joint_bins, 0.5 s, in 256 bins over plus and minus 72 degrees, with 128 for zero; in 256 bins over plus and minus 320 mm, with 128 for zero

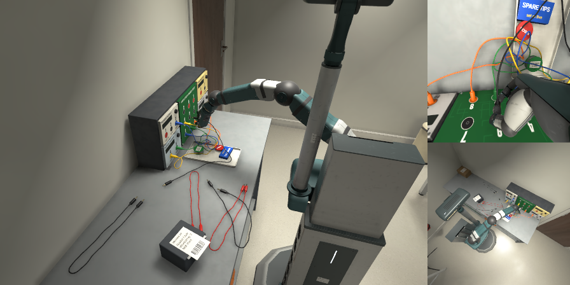R joints -71 53 62 29 -150, 346 730 121, 58 74 -35, -44 -7 -89, 2, tips 17 34 107, 18 57 108, 7 45 63. Torso joints 620. Base. Camera -834 278 857, 78 23 -58, 29 -96 0

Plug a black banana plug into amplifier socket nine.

128 131 122 130 129 0 128 128 128 128 128 128 128 128 128 128 128 128 128
